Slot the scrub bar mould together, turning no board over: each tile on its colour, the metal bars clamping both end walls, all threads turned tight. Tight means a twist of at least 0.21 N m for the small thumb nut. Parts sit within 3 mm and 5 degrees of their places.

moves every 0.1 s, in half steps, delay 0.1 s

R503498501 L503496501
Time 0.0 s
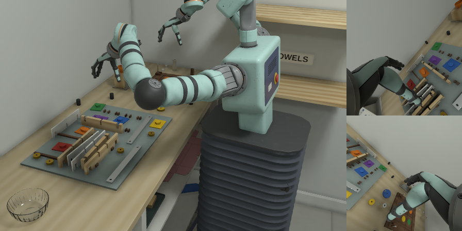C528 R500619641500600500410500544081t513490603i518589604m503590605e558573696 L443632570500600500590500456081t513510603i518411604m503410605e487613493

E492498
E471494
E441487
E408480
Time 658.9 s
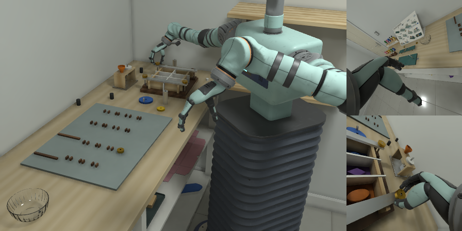C528 R482683747497600496404496473025t512520605i520558605m506557605e548633700 L520615457500600500591500542081t513510603i518411604m503410605e610590446

R503496500500562497500t501510497i499497499m499497498
R503496500498586496500t502518495i499493498m499494497e586518503
R503496497497594497500t503526490i499488496m499489495
R501494496498596499500t505527490i498486496m500489496
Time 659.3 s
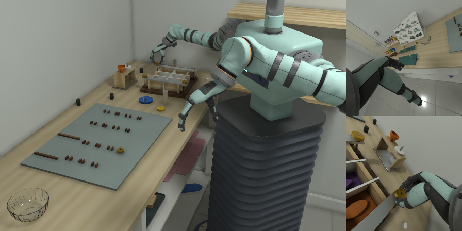C528 R482683748499600496403500525019t511524604i520557605m505554604e564636701 L520615457500600500591500542081t513510603i518411604m503410605e610590446

R498494496498596499500t506525490m500491497e517492504
R497494497497596497500t507525490i498486495m500490496
R497494497497598497500t507523491i498487496m500491497
R497494497498598496500t507520493i498489497m500493498
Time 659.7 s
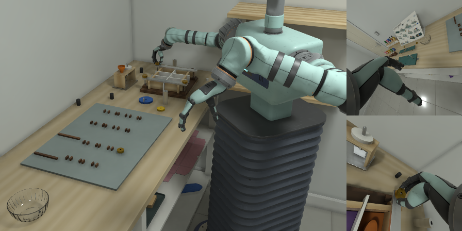C528 R482683747498600495444503583017t509524604i520555605m505553604e564636701 L520615457500600500591500542081t513510603i518411604m503410605e610590446

R496494499498598496500t507517495i498492498m500495498
R496494499497598495500t507514496i499493498m500496498
R497494500497598495500t508512497i499495499m500497499
R497494500498596493500t508511498i499496499m500498500
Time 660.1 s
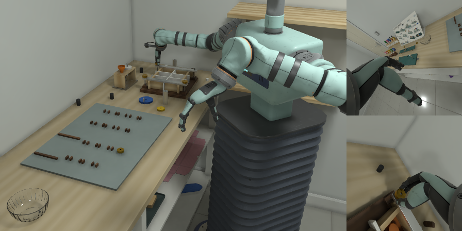C528 R482683747496600496515505599018t509523604i520555605m505553604e548638698 L520615457500600500591500542081t513510603i518411604m503410605e610590446

R497494500498590493500t508510498m500499500
R497496500497578495500
R498496499497546497500
R500496500498516499500m500497499
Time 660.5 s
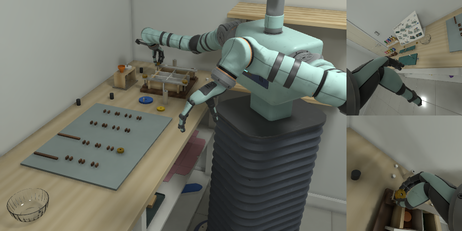C528 R482683747497600496567505574020t510522604i520555605m505554605e532637692 L520615457500600500591500542081t513510603i518411604m503410605e610590446

Rt506512496i499494498m500495498
Rt506514496i499493498m500494498
R502498501500500500500
hold
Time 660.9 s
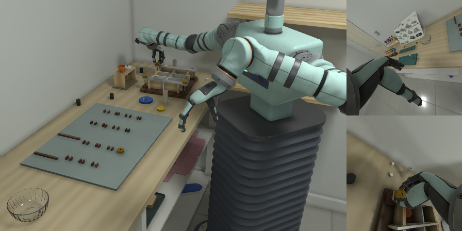C528 R482683747497600497572504569019t511523604i520556605m505555605e529637691 L520615457500600500591500542081t513510603i518411604m503410605e610590446

hold
hold
R499496502496482499500t505512497m500496499
R499496502497464500500t502505499i500498499m500498499
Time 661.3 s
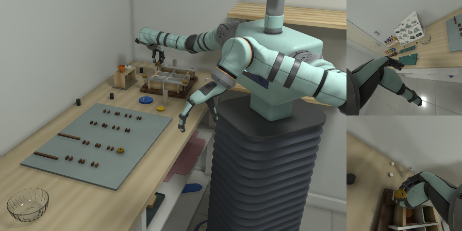C528 R482683747497600497568504573019t511523604i520556605m505554605e531637692 L520615457500600500591500542081t513510603i518411604m503410605e610590446

R500496503499444502500t500499500i500501500m500501500
R500496503500428503500t500499500i500501500
R499496502500422503500t500499500i500502500m500502500
R500496500500420503500t500499500i500502500m500502500
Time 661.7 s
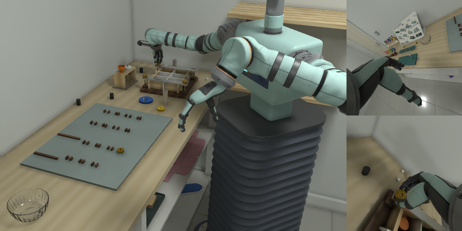C528 R481683747497600497525504597024t511520605i520557605m505557605e546639697 L520615457500600500591500542081t513510603i518411604m503410605e610590446

R503496500500422503500t500498500i500503500m500502500
R506496499500422503500i500501500m500502500
R506496499500426503500t500498499
R504494501500436503500
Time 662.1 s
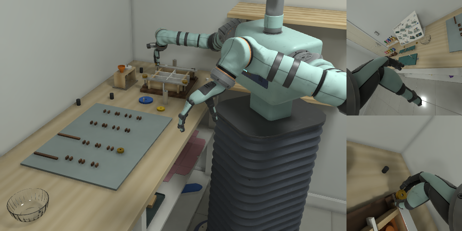C528 R481683747498600496474503597028t511518605i520559605m505559605e558637700 L520615457500600500591500542081t513510603i518411604m503410605e610590446

R502496501500462503500t501500500i500501500m500501500
R502496501
Rm500501500
hold
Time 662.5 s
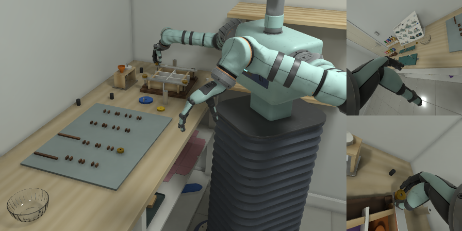C528 R482683747497600496452502588029t512518604i520560605m505560605e564636701 L520615457500600500591500542081t513510603i518411604m503410605e610590446

Rt501503500i500499500m500498500
R501496498500502500500t501505500i500497500m500496500
R501496498500506500500
R503496500498520499500t500499500i500497500m501496500
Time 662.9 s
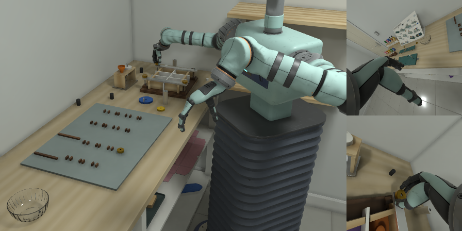C528 R482683747497600496454502589024t512520605i520558605m505557605e563636701 L520615457500600500591500542081t513510603i518411604m503410605e610590446

R502498501498538499500i500497500
R500498500497566497500t501509498i500498500m500497499
R501498498497594495500t503524493i499492498m499491497
R500496500498606493500t505536485i498486495m499485493
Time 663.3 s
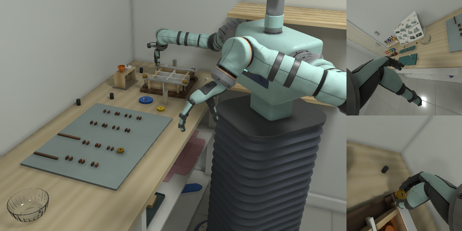C528 R482683747497600495491505599022t511521604i520555605m505555605e558637700 L520615457500600500591500542081t513510603i518411604m503410605e610590446

R499494502499606494500t506534485i498486495m499485493
R499494502499596494500t506532486i498486495
R500494500498580496500t507528489i499488496m500487495
R502494501500546497500t507524491i499491497m500490496
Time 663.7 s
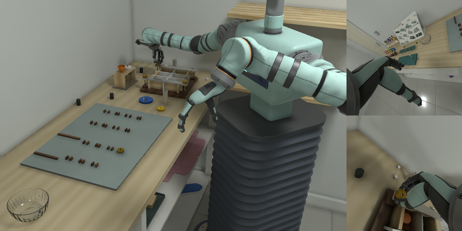C528 R482683747497600495567505574018t509523604i520554605m505554605e531638692 L520615457500600500591500542081t513510603i518411604m503410605e610590446

R503494500501516498500t507520494i499493498m500491497
Rt506516495i499495498m500493497
Rt505513497i499496499m500495498
R500496500499496502500t503509498i499497499m500496498
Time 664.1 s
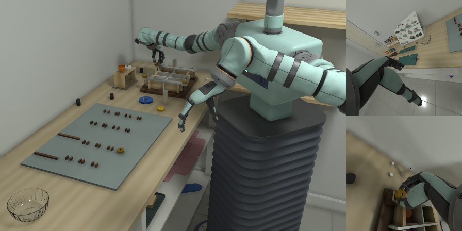C528 R482683747498600496572504569020t511523604i520555605m505555605e528637691 L520615457500600500591500542081t513510603i518411604m503410605e610590446

R500496500499482502500t501503500i500499500m500498500e521500512
R500496500500466503500t499500500i500499500m500499500
R502496501502442504500t500499500i500501500m500501500
R502496501502422504500t500499500i500501500m500501500
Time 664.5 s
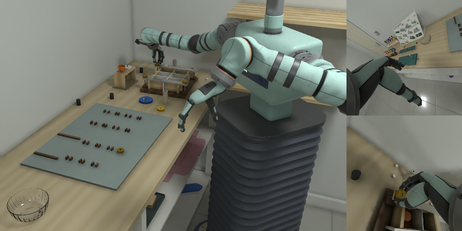C528 R482683747497600496552505585023t511521605i520556605m505556606e538638695 L520615457500600500591500542081t513510603i518411604m503410605e610590446

R503496500500412503500t500498500i500502500m500502500
R501496498502412504500t500496499i500504500m500504499
R504498498501412506500i500502500
R504496498501412506500m500502500
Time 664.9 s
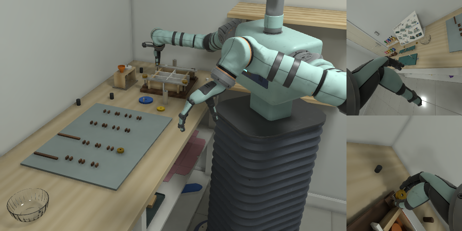C528 R481683747498600496488504599029t511518604i520560605m505560605e556637700 L520615457500600500591500542081t513510603i518411604m503410605e610590446

R503494500502420504500t501499500
R502496501502434504500t501501500
R502496501502462504500t501501501i500501500
R503496500
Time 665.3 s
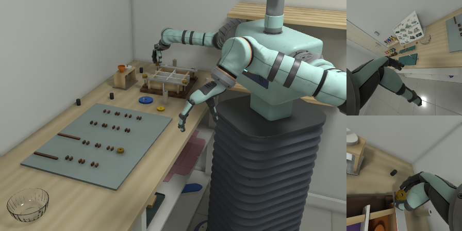C528 R482683747497600496445502583030t512517604i520560605m505560605e565635701 L520615457500600500591500542081t513510603i518411604m503410605e610590446

hold
hold
Rt501503500i500498500m501497500
R503496500498506499500t501506500i500496500m501495500
R503496500498520499500m500495500
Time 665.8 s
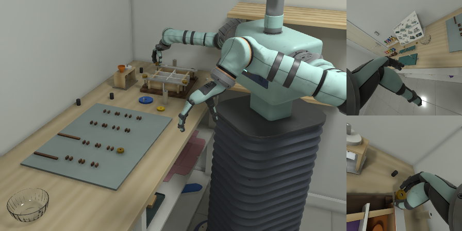C528 R482683747497600496445502583028t512519605i520559605m505559605e565635701 L520615457500600500591500542081t513510603i518411604m503410605e610590446

R501496498498536499500t500505500i500496500m500496500
R501498498498556499500t500507498i500498499m500496498
R500498500498572496500t502520493i499492497m499490495
R500496500498580496500t505530487i498487496m499485493
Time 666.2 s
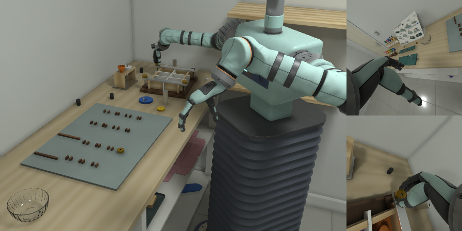C528 R482683747497600495476504597021t511522605i520556605m506556605e558637700 L520615457500600500591500542081t513510603i518411604m503410605e610590446

R500496500498580496500t505527489i498489497m499487495
R500496500499580494500i498489497
R500494500499582494500t506525491m500489496
R500496500498580496500t506523492i499490497
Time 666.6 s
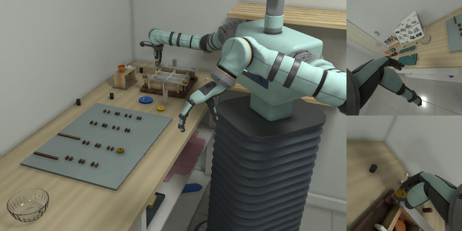C528 R482683747497600496536505593019t510524604i519555605m505555605e541639696 L520615457500600500591500542081t513510603i518411604m503410605e610590446

R500496500498572496500t506520493i499492498m500491496
R501494498500546497500t506517495i499494499m500492497
Rt506515496i499495499m500493498
Rt505513497m500494498
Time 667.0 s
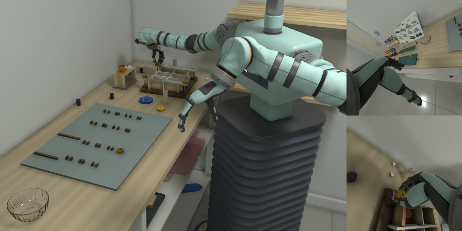C528 R482683747498600496572504569019t512524604i520556605m505555605e529637691 L520615457500600500591500542081t513510603i518411604m503410605e610590446

R502496501t504512497
Rt504511497i500495499
Rm500494498
R500496500499498502500t503508498i500497499m500496498
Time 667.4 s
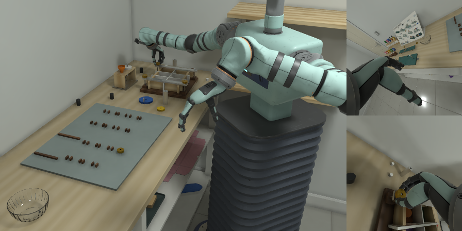C528 R482683747498600496572504569020t512523604i520556605m505555605e528637691 L520615457500600500591500542081t513510603i518411604m503410605e610590446

R502496501499484502500t501503500i499499500m500499500e524500512
R503496500500464503500t500499500i499500500m500501500
R503496500500444503500t500499500i500501500m500501500
R502498501500430503500t500498500i500502500m500502500
